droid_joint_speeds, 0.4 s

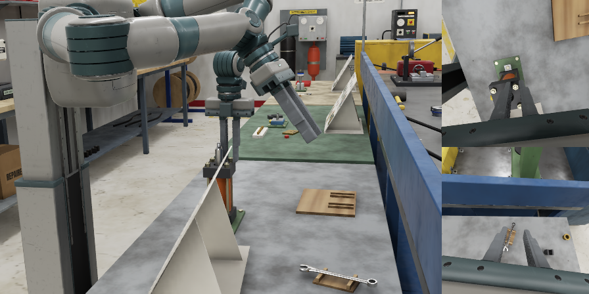R joints 85 60 -83 121 -125 83 73, 654 -342 333, 57 -10 -82, -18 -98 0, 38. L joints 111 3 -130 122 -91 47 -165, 424 -2 190, 0 0 -100, 99 -10 0, 18. Torso joints 831. Base. Camera 676 -1420 561, -19 95 -23, 98 19 -3

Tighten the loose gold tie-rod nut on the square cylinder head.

[0.00, 0.00, 0.00, 0.00, 0.00, 0.00, 0.00, 0.70, 0.00, 0.01, 0.01, 0.00, 0.00, 0.00, 1.99, 0.86, -0.001, 0.000, 0.000, 0.000]
